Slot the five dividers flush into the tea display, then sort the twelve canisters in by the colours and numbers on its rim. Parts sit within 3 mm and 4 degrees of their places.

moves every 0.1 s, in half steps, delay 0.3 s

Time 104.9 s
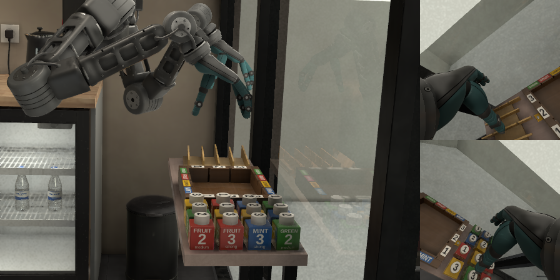C512 R507570656500600499600500507096t515488623i521606624m504606625r487607622e402558645 L518570770500600500400500493096t515512623i521394624m504394625r487393622e451589812

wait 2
Li501500500r500511501
Li502500500m501500500r500542494
Li502500500m502500500r502563467
Lr503549448
Lr502521457
Lr501502478
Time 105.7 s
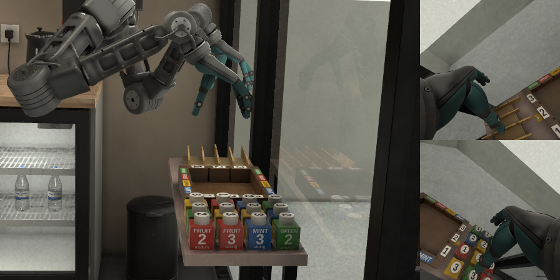C512 R507570656500600499600500507096t515488623i521606624m504606625r487607622e402558645 L518570770500600500400500493096t515512623i523395624m505394625r487425619e451589812

Lr500500492
hold
hold
Ri501500500r500489501
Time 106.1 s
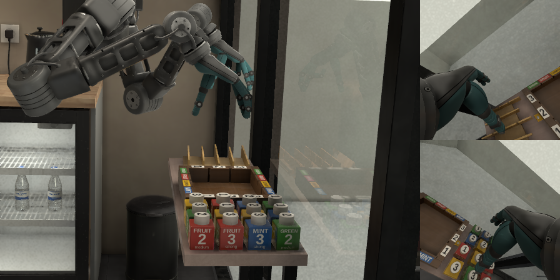C512 R507570656500600499600500507096t515488623i521606624m504606625r487607622e402558645 L518570770500600500400500493096t515512623i523394624m506394625r490460570e451589812

Ri502500500m501500500r500458494
Ri502500500m502500500r502437467
Rm502500500r503451448
Rr502480459
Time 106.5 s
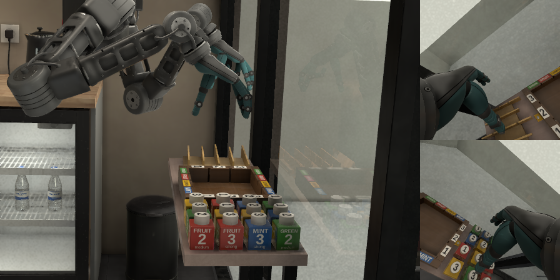C512 R507570656500600499600500507096t515488623i522605624m504606625r487598622e402558645 L518570770500600500400500493096t515512623i523394624m506394625r490460566e451589812

Rr501497481
Rr500499493
Rt500501500i500499500m500499500r500500494 Lt500499500i500501500m500501500
Rt500512501i500485501m500488500r500501496 Lt500488501i500515501m500512500
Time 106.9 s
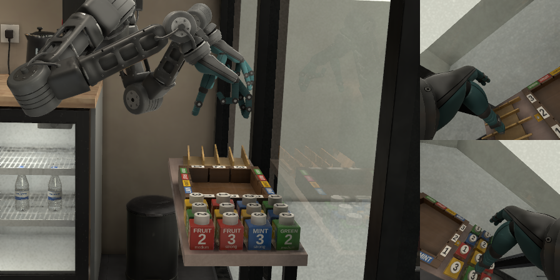C512 R507570656500600499600500507096t515488623i523606624m506606625r490540573e402558645 L518570770500600500400500493096t515512623i523394624m506394625r490460566e451589812

R500498500 L500498500
Rt500514501i501488500m500488500 Lt500486501i501512500m500512500
R500498500t500512500i501489500m500488500 L500498500t500489500i501511500m500512500
Rt500513500i500488500m500488500 Lt500488500i500512500m500512500
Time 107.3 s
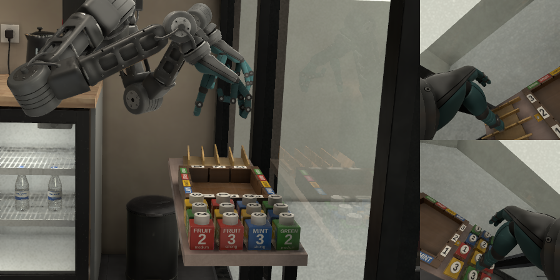C512 R507570656500600499600500507087t515495624i523595626m506599625r490540566e402558645 L518570770500600500400500493087t515505624i523405626m506401625r490460566e451589812

Rt500513500i500488500m500488500 Lt500487500i500512500m500512500
Rt500504500i500495500m500493500 Lt500488500i500512500m500512500
Rt500503500i500497500m500495500 Lt500490500i500512500m501512500
Rt500503500m500496500 Lt500491500i500511500m501512500
